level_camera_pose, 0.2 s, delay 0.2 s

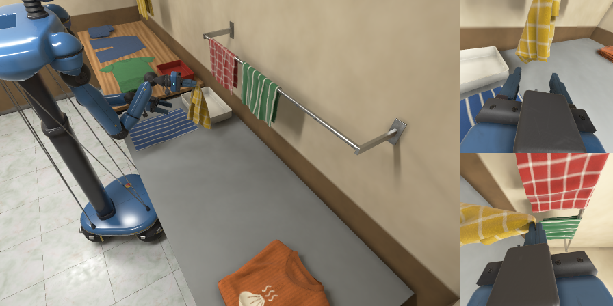R -196 726 1277, 98 17 6, 17 -99 1, 3. L -377 913 1322, 96 24 -13, -14 0 -99, 60. Base. Camera 1133, -1 70 72, 100 1 0
R451681569598517506517401501003 L406728581596524487486500401060 B500500500

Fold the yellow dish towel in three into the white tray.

R448682575596524488524403496005 L408729587596524487486500401060
